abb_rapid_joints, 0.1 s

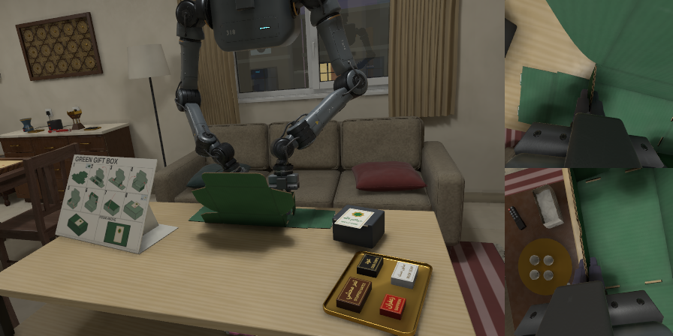R joints -2 15 -43 76 -37 -39 -13, 248 -7 29, -2 42 -91, 100 -1 -3, 7. L joints 4 23 -45 81 -18 -59 67, 372 160 49, 21 4 -98, 6 -100 -2, 7. Torso joints 693. Base. Camera 1462 448 545, -90 -32 -29, -31 95 -10
T_ROB_R: MoveAbsJ [-2.1,15.1,-42.7,75.9,-37.0,-39.4,-13.5], vmax, fine, tool0;
T_ROB_R: g_MoveTo 7.3;
T_ROB_L: MoveAbsJ [4.3,23.1,-44.8,81.0,-18.1,-59.2,66.8], vmax, fine, tool0;
T_ROB_L: g_MoveTo 6.7;
Set_torso [693.2];
Set_base [0.0,0.0,0.0];

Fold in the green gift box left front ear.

T_ROB_R: MoveAbsJ [-2.1,15.0,-42.6,75.8,-37.6,-39.5,-13.3], vmax, fine, tool0;
T_ROB_R: g_MoveTo 0.0;
T_ROB_L: MoveAbsJ [6.8,24.8,-60.3,81.1,4.8,-60.1,68.2], vmax, fine, tool0;
T_ROB_L: g_MoveTo 0.0;
